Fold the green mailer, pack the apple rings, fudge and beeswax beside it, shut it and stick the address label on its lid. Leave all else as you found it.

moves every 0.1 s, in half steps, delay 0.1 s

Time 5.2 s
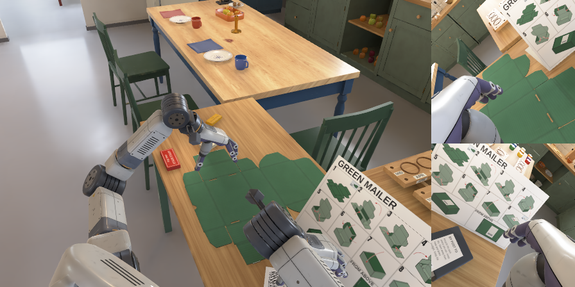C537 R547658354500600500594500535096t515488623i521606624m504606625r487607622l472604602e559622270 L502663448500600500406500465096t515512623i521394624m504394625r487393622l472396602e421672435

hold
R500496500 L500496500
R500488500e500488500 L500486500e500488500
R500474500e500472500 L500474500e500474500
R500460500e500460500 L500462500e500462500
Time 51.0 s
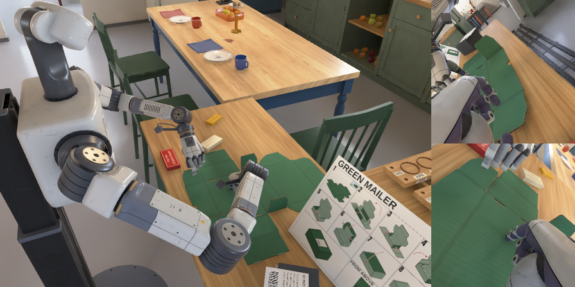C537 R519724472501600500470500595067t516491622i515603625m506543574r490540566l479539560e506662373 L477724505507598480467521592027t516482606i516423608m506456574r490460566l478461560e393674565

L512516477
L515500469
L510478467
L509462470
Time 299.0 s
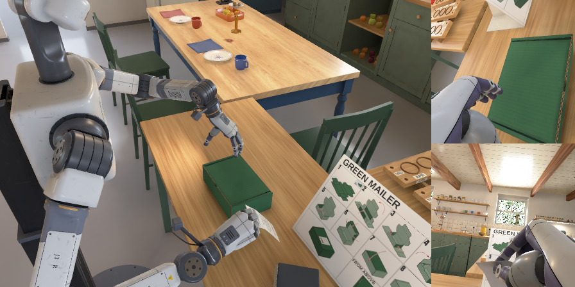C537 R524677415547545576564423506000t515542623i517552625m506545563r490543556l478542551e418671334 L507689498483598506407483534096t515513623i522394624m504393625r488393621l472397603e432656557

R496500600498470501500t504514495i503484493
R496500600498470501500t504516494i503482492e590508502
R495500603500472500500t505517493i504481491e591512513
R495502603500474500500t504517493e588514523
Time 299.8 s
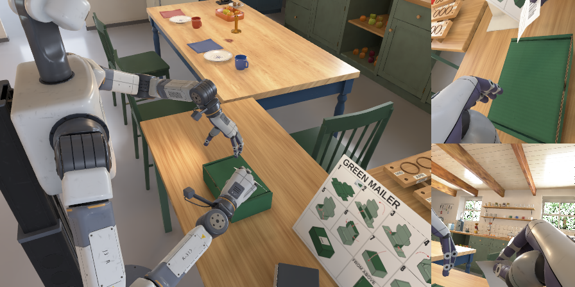C537 R520678457521545587559423526000t515542623i517552625m506545563r490543556l478542551e450678343 L507689498483598506407482534096t515513623i522394624m504393625r488393621l472397603e432656557

R487508591
R490506576
R495504544
Rt504511496i502488495
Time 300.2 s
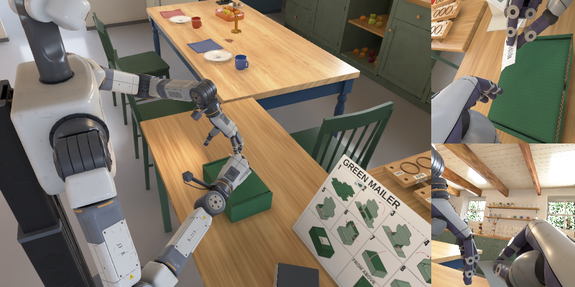C537 R518680473520545587559423526000t515542623i517552625m506545563r490543556l478542551e455684354 L507689498483598506407483534096t515513623i522394624m504393625r488393621l472397603e432656557

Rt503505498i501493497
R499500498
hold
hold
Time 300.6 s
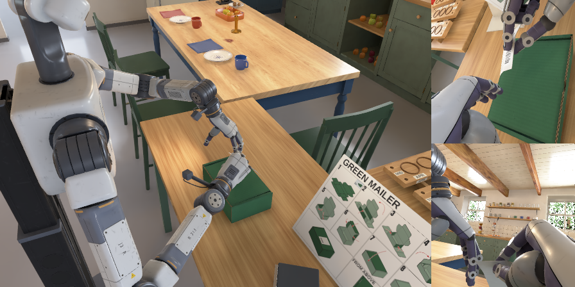C537 R518680473520545587559423526000t516541624i517552625m506545563r490543556l478542551e455684354 L507689498483598506407483534096t515513623i522394624m504393625r488393621l472397603e432656557

hold
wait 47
R500502500
R498514501511502504500
R497526503519506509500
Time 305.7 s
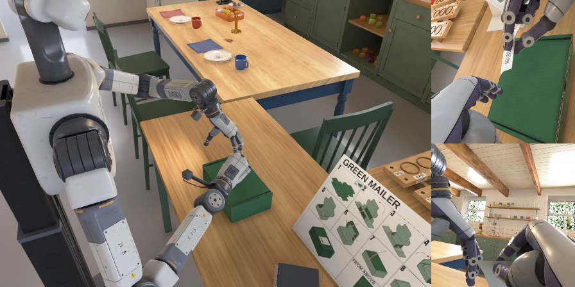C537 R518680473520545587559423526000t516541623i517552625m506545563r490543556l478542551e452686355 L507689498483598505407483534096t515513623i522394624m504393625r488393621l472397603e432656557

R497532503520508511500t502508498i501491497
R497530503517506508500t502506498i501493497
R498528501511504504500
R499524498i501492497
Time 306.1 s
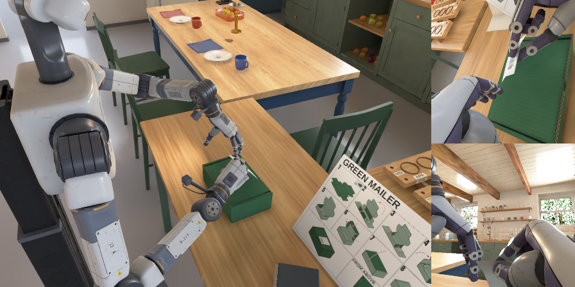C537 R518686474521534591564425513000t516541624i517552625m506545563r490543556l478542551e440692365 L507689498483598505407483534096t515513623i522394624m504393625r488393621l472397603e432656557

R495518498
R491516495
R486518493
R483524492 L501502497
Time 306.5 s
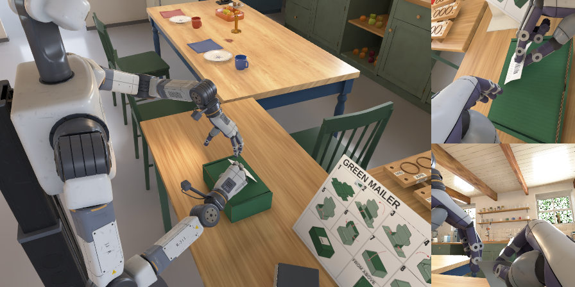C537 R517689473522534592565425512000t516541624i517552625m506545563r490543556l478542551e436692365 L507689498483598505407483534096t515513623i522394624m504393625r488393621l472397603e432656557

R482528493e468504507 L508508483500496500500
R484530494e469504509 L516514467500490500500
R486528493e475502509 L522518455500488500500
R491528493 L524518455502488499500
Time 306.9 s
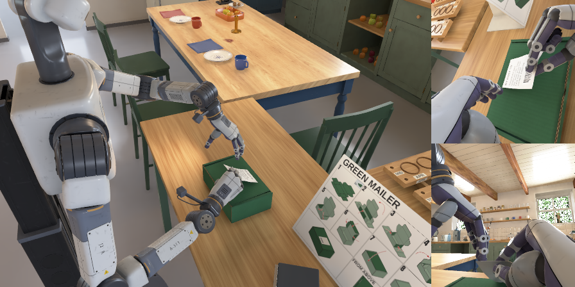C537 R513695472522534592565425512000t516541624i517552625m506545563r490543556l478542551e430693367 L509691494483598505406483530096t515513623i522394624m504393625r488393621l472397603e436658553

R492524497 L524518455502488499500
R495518498 L523518457500488500500
L519522463500490500500
L516526471500492500500
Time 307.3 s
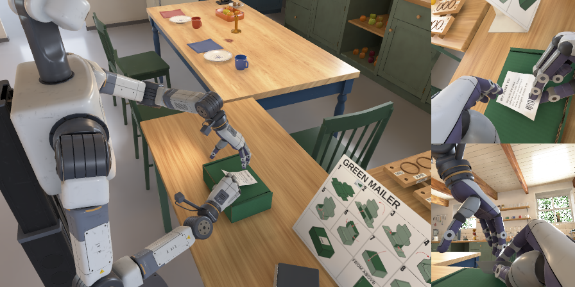C537 R512700471522534592565425512000t516541624i517552625m506545563r490543556l478542551e428693368 L514695485483598504404482522096t515513623i522394624m504393625r488393621l472397603e442661545

R500500500 L509528481
L502528490499498498500
L500528500
L501524502
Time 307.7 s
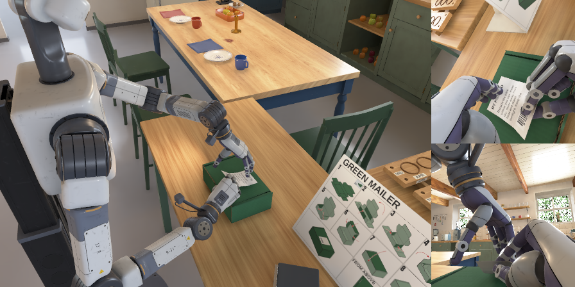C537 R512700471522534592565425512000t516541624i517552625m506545563r490543556l478542551e428693368 L515700481483599503403483519096t515513623i522394624m504393625r488393621l472397603e442663542

L500516500
L498510501
L496500500
L493490499m500498501
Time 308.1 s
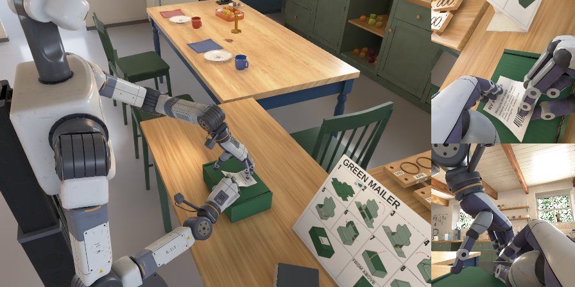C537 R511700471522534592565425512000t515541624i517552625m506545563r490543556l478542551e428693368 L516702481485599503403485519096t515513623i522394624m504395625r488393621l472397603e441664542

L484488494
L476492489
R503500501 L478504490m500501500
L487514495
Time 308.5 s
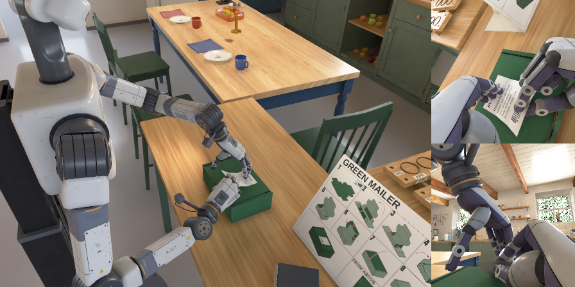C537 R512700471522534592565425512000t516541624i517552625m506545563r490543556l478542551e429693368 L512700480484599503403483519096t515513623i522394624m504393626r488393621l472397603e440665543

L495518498
R503500501t502509497i502490496 L497516499
Rt502511496i502488495 L498516501
Rt502506498i501492497 L500514500500500504500
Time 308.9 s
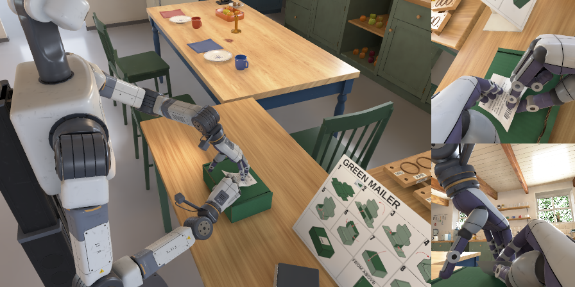C537 R512699471522534592565425512000t516541623i517552625m506545562r490543556l478542551e429693368 L511702479485599503403485519096t515513623i522394624m504394625r488393621l472397603e439665543

R503502501t502508497i502490496
Rt502506498i501492497
Rt502507498 Lm501499501
Rt502510497i502489496
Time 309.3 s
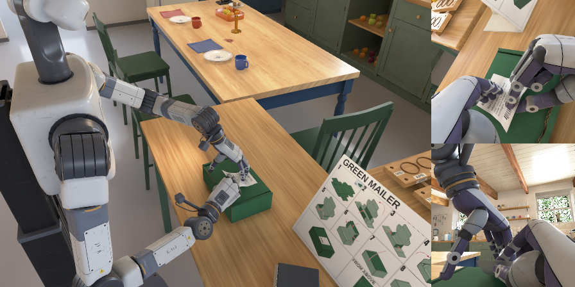C537 R512700471522534592565425512000t516541623i517552625m506545562r490543556l478542551e429693368 L511702479486599503403485518096t515513623i522394624m504395625r488393621l472397603e439666543

Rt502512496i502487495
R505502502 Lm501498501
hold
Rt502510496i502489495
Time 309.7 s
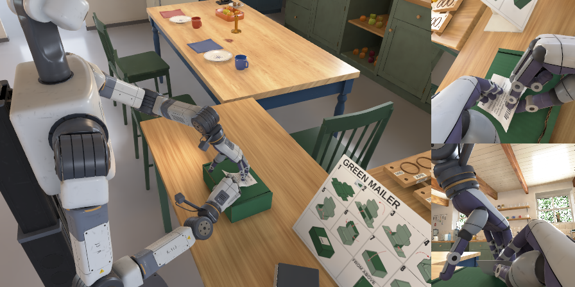C537 R512699471522534592565425512000t515542624i517552625m506545562r490543556l478542551e429693368 L511702479486599503403485518096t515513623i522394624m504394625r488393621l472397603e439666543

Rt503512495i503487494
Rt503514494i503485493
Rt503517493i503483492
Rt502518493i501481491
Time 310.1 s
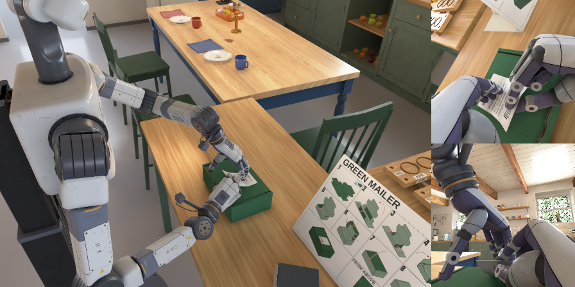C537 R512700471522534592565425512000t517542623i520552625m506545562r490543556l478542551e429693368 L511702479486599503403486518096t515513623i522394624m504394625r488393621l472397603e439666543

Rt501516494i501483492 Lm502498501
Rt502512496i502487495 Lm502497501
Rt502513495i502485493
Rt502510496i502488495
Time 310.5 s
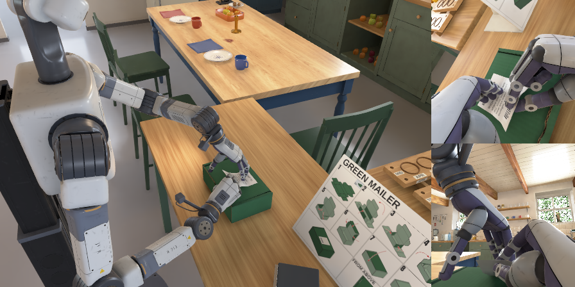C537 R512700471522534592565425512000t516542624i517552625m506545562r490543556l478542551e429693368 L511702479486599503403486518096t515513623i522394624m504394626r488393621l472397603e439666543

Rt502506498i501492497
hold
Rt502507498
Rt502509497i502490496
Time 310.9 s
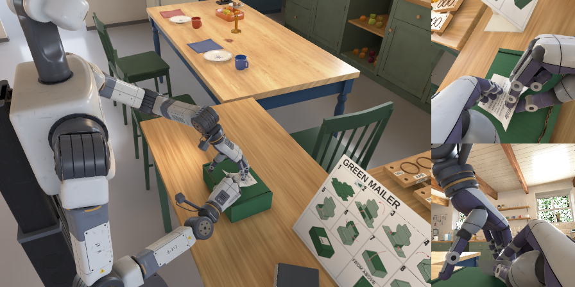C537 R512700471522534592565425512000t516541624i517552625m506545562r490543556l478542551e429693368 L511702479486599503403486518096t515513623i522394624m504394626r488393621l472397603e439666543

Rt502512496i502488495 Lm501497500
Ri502487494
hold
hold
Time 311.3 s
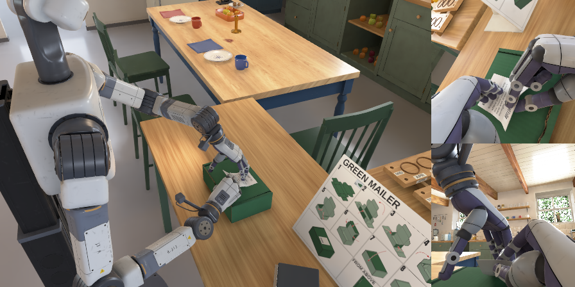C537 R512700471522534592565425512000t516542624i517552625m506545562r490543556l478542551e429693368 L511702479486599503403486518096t515513623i522394624m504394625r488393621l472397603e439666543

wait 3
Lm502496499
hold
hold
Lm501497500
Lm501497501
hold
hold
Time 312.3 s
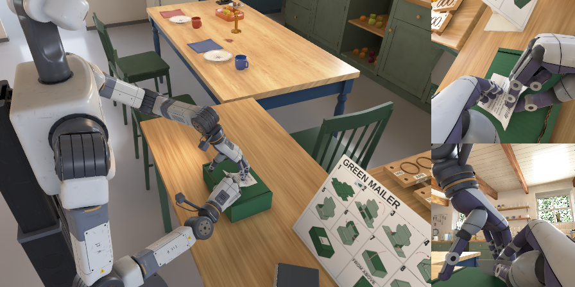C537 R512700471522534592565425512000t516542624i517552625m506545562r490543556l478542551e429693368 L511702479486599503403485518096t515513623i522394624m504394625r488393621l472397603e439666543

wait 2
Ri502487495
Rt501506498i501494498
Rt500499500i500501500
Rt500497500i500502500
Rt500495500i499504500
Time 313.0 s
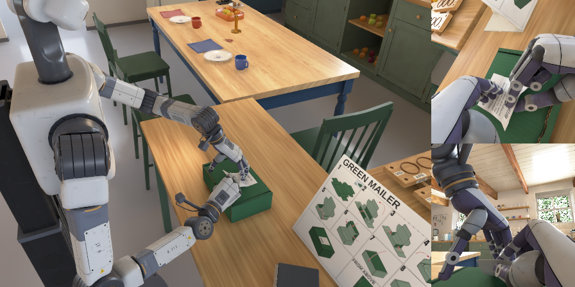C537 R512700471522534592565425512000t515541624i516553625m506545563r490543556l478542551e429693368 L511702479486599503403485518096t515513623i522394624m504394625r488393621l472397603e439666543

Rt500487500i499512500m500499503r500498502l500499502
Rt500482500i499515500m500500504r500499503l500499503
Rt500482500m500499508r500498507l501498506
Rt501486500m500500505l500499503
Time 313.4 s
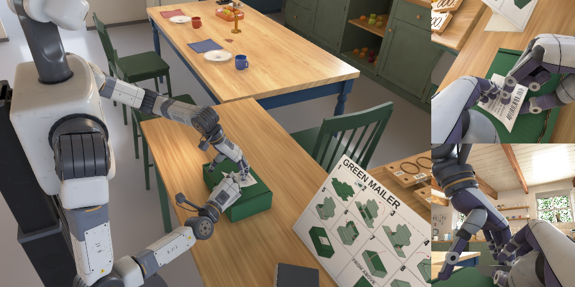C537 R512700471522534592565425512013t514527624i516566625m506545566r490541558l478541553e429693368 L511702479486599503403485518096t515513623i522394624m504394625r488393621l472397603e439666543

Rt502491500m500501504r500499503
Rt503495500m500500502r500500502l500500502 Lm501496501
Rt503498501m500500502r500500502
Rt503500501m500500502
